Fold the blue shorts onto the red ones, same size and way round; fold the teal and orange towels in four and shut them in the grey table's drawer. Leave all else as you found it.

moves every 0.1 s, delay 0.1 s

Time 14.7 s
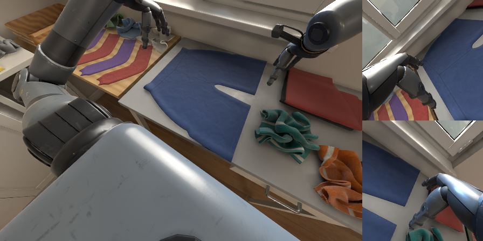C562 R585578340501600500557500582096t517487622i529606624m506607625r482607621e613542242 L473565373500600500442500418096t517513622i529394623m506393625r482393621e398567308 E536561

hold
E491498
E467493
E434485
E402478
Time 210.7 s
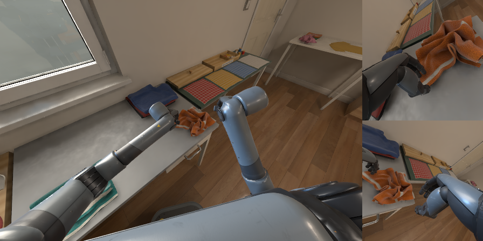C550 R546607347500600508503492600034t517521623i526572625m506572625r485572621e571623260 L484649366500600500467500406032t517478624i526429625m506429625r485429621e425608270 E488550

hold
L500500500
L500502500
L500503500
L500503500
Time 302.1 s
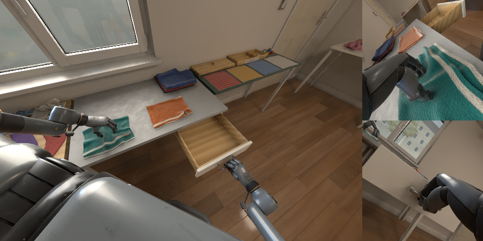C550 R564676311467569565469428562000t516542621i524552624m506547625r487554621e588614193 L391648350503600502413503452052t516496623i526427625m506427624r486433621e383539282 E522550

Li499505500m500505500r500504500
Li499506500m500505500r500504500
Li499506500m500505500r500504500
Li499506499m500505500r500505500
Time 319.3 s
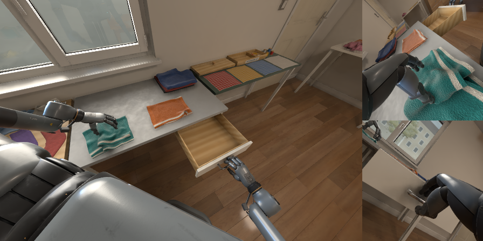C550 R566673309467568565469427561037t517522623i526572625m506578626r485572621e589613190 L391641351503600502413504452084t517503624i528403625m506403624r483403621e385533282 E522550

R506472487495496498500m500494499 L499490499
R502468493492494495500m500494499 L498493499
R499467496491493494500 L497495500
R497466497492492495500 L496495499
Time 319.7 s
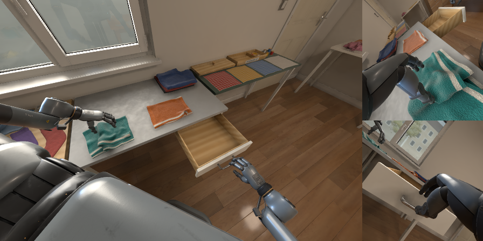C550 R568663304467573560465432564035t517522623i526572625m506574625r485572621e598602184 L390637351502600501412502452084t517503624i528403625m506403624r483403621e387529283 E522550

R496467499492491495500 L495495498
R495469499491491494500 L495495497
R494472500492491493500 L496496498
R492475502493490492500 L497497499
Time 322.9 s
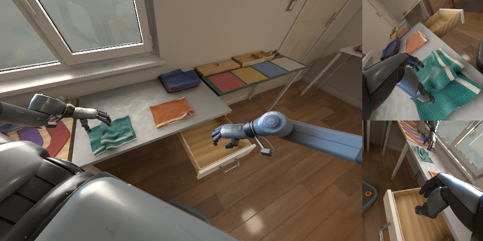C550 R545624316494600503408493538034t517522623i526572625m506572625r485572621e621548245 L386632349502600501412502453084t517503624i528403625m506403624r483403621e388526282 E522550

R498500501 L507500503500502500500 B504500512
R497499501500499500500 L508499504500502500500 B504500513
L509500505500502500500 B504500513
R499500500 L510500505500502500500 B504500514
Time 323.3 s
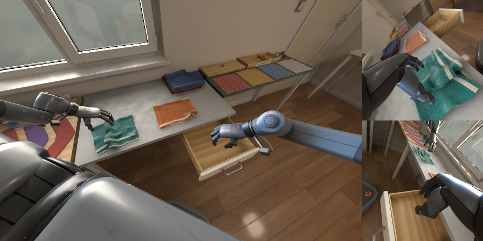C550 R544624316494600502407493537034t517522623i526572625m506572625r485572621e621548244 L390632350502600501410502456084t517503624i528403625m506403624r483403621e388526283 E522550

R499500500 L511499505500503500500 B505500515
R499500501 L511500504500503500500 B505500516
R499500501 L512500505500503500500 B506500517
R499500501500499500500 L513500505500503499500 B506500517
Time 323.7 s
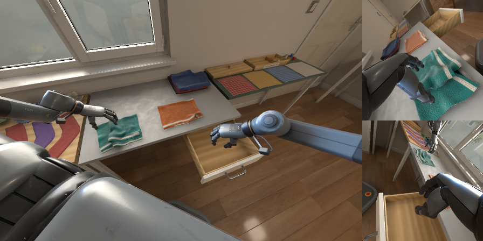C550 R543624316494600502407493537034t517522623i526572625m506572625r485572621e621548245 L395632353502600501408502460084t517503624i528403625m506403624r483403621e388527283 E522550

R499500501 L514500506500503499500 B506500518
R499500500 L514500506500504500500 B506500519
R499500500 L514500505501504500500 B506500520
R499500501 L515500505500503500500 B506500520
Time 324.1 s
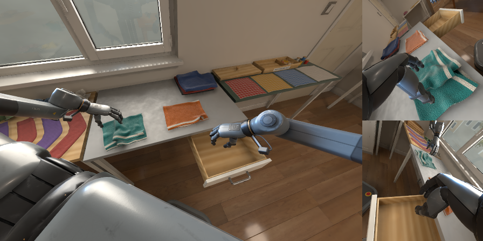C550 R543624317494600502407493536034t517522623i526572625m506572625r485572621e620548246 L400632355502600500406502465084t517503624i528403625m506403624r483403621e387530283 E522550

L517500506500504500500 B506500520
R499500500 L517500507500504500500 B507500521
R499500500 L518500506500504500500 B507500522
R499500501500499500500 L518500505500504500500 B507500523
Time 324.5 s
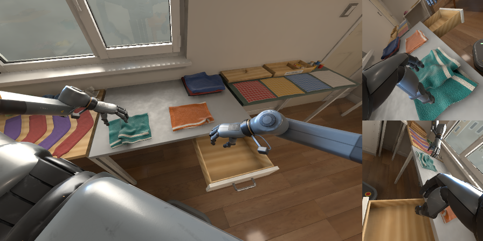C550 R542624317494600502407493536034t517522623i526572625m506572625r485572621e620548247 L407632358502600501405502470084t517503624i528403625m506403624r483403621e386533284 E522550

R499500500 L519499505500504500500 B507500523
L519500505500504500500 B508500523
R499500500 L520500506500505499500 B508500523
L521500506500505499500 B507500524
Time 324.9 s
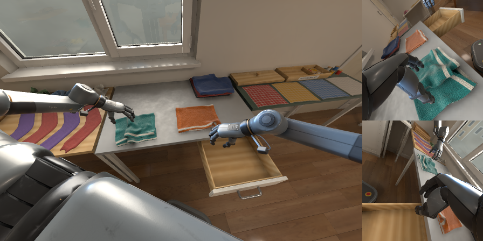C550 R542624317494600502407493535034t517522623i526572625m506572625r485572621e620548246 L417632360502600500403502477084t517503624i528403625m506403624r483403621e385538285 E522550

L521499505500505500500 B507500524
R499499500 L521499504500505500500 B508500524
L521500504500505500500 B508500524
L522500504500504500500 B508500525
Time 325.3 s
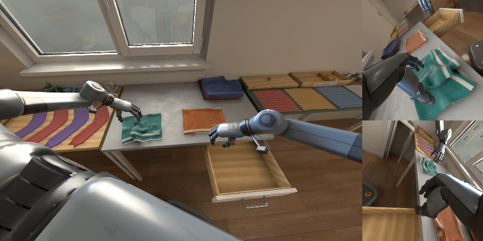C550 R542624317494600502407493535034t517522623i526572625m506572625r485572621e620548246 L426632362502600500401502485084t517503624i528403625m506403624r483403621e385544288 E522550

L522500503500504500500 B508500525
L522499502500505500500 B508500525
L522500502500505499500 B508500525
L522500503500505499500 B508500525
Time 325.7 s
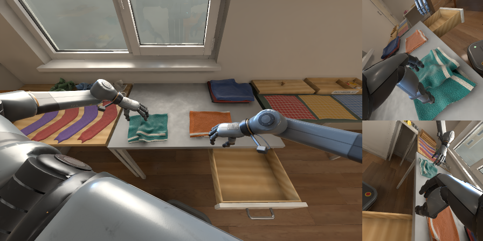C550 R542624317494600502407493535034t517522623i526572625m506572625r485572621e620548246 L436632364502600500400502492084t517503624i528403625m506403624r483403621e386549290 E522550

L522500502500505500500 B508500525
L523500501500505500500 B508500524
L523500501500505500500 B508500524
L522499501500505500500 B507500524
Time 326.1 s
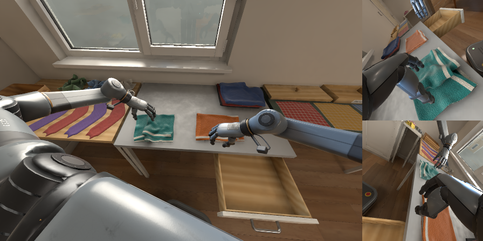C550 R542624317494600502407493535034t517522623i526572625m506572625r485572621e620548246 L445632365502600500400502499084t517503624i528403625m506403624r483403621e388554294 E522550

L522499500501505500500 B507500525
L522500499500505500500 B508500524
L522499499500505500500 B508500523
L522500500500505500500 B507500523
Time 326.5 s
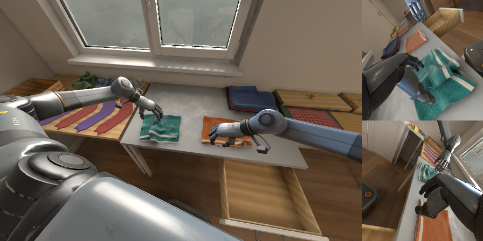C550 R542624317494600502407493535034t517522623i526572625m506572625r485572621e620548248 L454632365502600500400502506084t517503624i528403625m506403624r483403621e390558298 E522550

R501500499 L522500499500504500500 B507500523
L520499498500504500500 B507500522
L520499497500505500500 B507500521
R501500500 L521500498500505499500 B507500521
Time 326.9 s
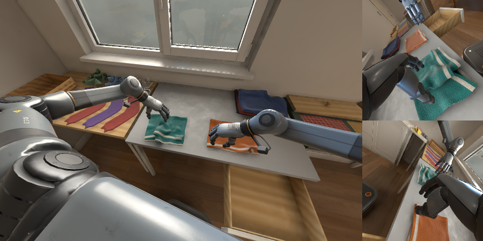C550 R542624317494600502407493535034t517522623i526572625m506572625r485572621e620548246 L465632364502600499401502514084t517503624i528403625m506403624r483403621e394562303 E522550

L520500498500504500500 B507500521
R501500500 L519499497500504500500 B506500520
R501500499 L518499497500504500500 B506500519
R501500499500501500500 L518499496500504500500 B506500518
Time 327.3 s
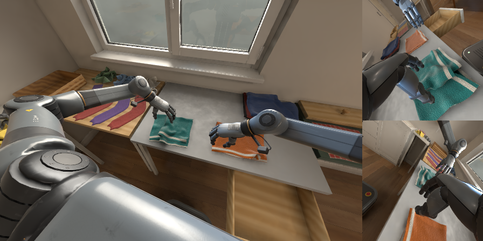C550 R542624317494600502407493535034t517522623i526572625m506572625r485572621e620548246 L473632363502600499402502520084t517503624i528403625m506403624r483403621e398564306 E522550

R501500499 L517500497500504500500 B506500518
L517501497500503500500 B505500518
R501500500 L516500497501503499500 B505500517
R501499499 L515499496501504499500 B505500515
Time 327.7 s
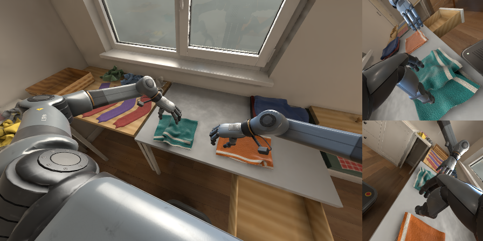C550 R542624317494600502407493536034t517522623i526572625m506572625r485572621e620548246 L480632362502600499403502525084t517503624i528403625m506403624r483403621e401567309 E522550

R502499499 L515499496500504500500 B505500514
R502500499500501500500 L515500497500503500500 B505500514
L513500497500502500500 B504500513
R501500499 L511500497500503500500 B504500512
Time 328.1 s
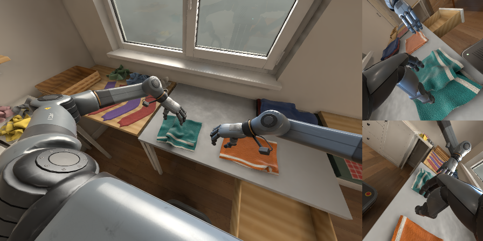C550 R543624316494600502407493537034t517522623i526572625m506572625r485572621e620548246 L487632361502600500405502530084t517503624i528403625m506403624r483403621e405568312 E522550

L511499496500503500500 B504500511
R501500499 L511499497500502500500 B503500511
R502500499 L510500498500502500500 B503500510
L509500497500502500500 B503500508
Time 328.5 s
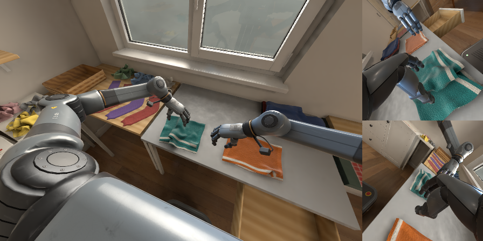C550 R544624316494600502407493537034t517522623i526572625m506572625r485572621e621548245 L492632359502600499406502534084t517503624i528403625m506403624r483403621e408570314 E522550

R501500499500501500500 L509500497500502500500 B502500507
R502500499 L508500498500502500500 B502500506
L506499498 B502500505
R501500499 L506499498500501500500 B501500504
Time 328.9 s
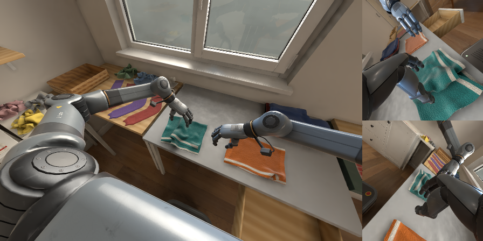C550 R544624316494600502408493538034t517522623i526572625m506572625r485572621e621548244 L496632358502600499407502537084t517503624i528403625m506403624r483403621e410570315 E522550

R502500499 L505500499500501500500 B501500504
R502500498500501500500 L504500499500501500500
L503500499500501500500
R502500499 L503500500
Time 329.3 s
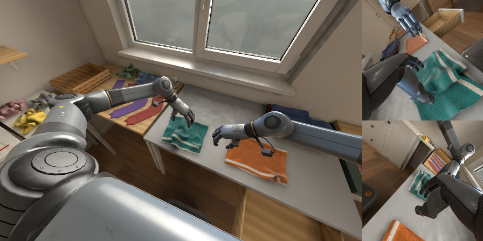C550 R545624315494600502408493538034t517522623i526572625m506572625r485572621e621547244 L498632358502600499408502538084t517503624i528403625m506403624r483403621e412571316 E522550

R502499499 L503500500
hold
hold
hold
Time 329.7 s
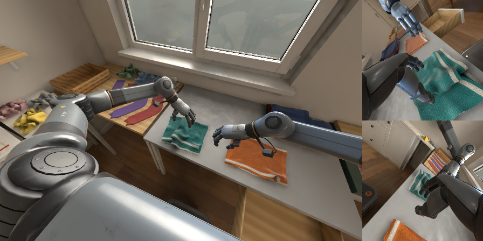C550 R546624315494600502408493539034t517522623i526572625m506572625r485572621e621547243 L499632358502600499408502539084t517503624i528403625m506403624r483403621e412571317 E522550

R497500501t500504501i500495500m500494500r500494500 L498500500t500496500i500505500m500506501r500505500
R495500503t500509501 L495500499500499500500t500491500i499510500m500511501r501511500
R492500506t500509500i500495500m500494500r501494500 L492500499t500490500i499511500m500512500r501512500
R489501507t500505500i499495500m500494500r501494500 L490500499500499499500t500490500i499511500m500512500r501512500
R487502507i500499500m500499500 L489501498499498499500t500491500i499511500m500512500r501512500
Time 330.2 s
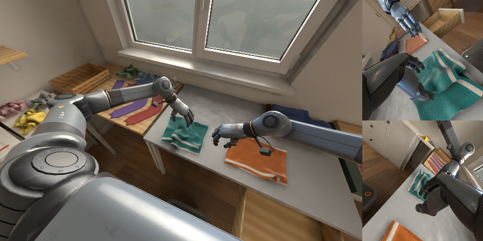C550 R543624316494600502408493539022t517528624i525567625m506566625r486567621e621548246 L497632358502600499407502538067t517496624i527412625m506412625r484412621e411571316 E522550

R488502507500501499500t501509498i500495499m500497499 L489501498499498499500t500491500i499511500m500512500r501512500
R488502507t500502500i500497500 L490501498500498499500t500491500i499512500m500513500r501512500
R488502507t501506498i500496499m500497499 L491501498500499499500t500491500i499512500m500513500r501512500
R489504507t500497500i500499500m500499500 L490502498499499499500t500491500i499513500m500512500r501512500
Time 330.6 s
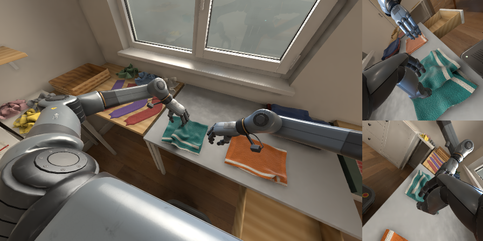C550 R539625319494600502408494539014t517534623i525563624m506563625r486562621e618548251 L493632357504600498407504535045t517486624i526424625m506425625r485425621e407570313 E522550

R490505507500501500500 L490502498499498499500t500489500i499506500m500506500r500505500
R489505506t499496501 L491502498500498499500t500488499i499506499m500504499r500504500
R489504506 L491502497500498499500t500496499i500504499m500502499
R489505506 L491502497t501490497i499509498m500504498
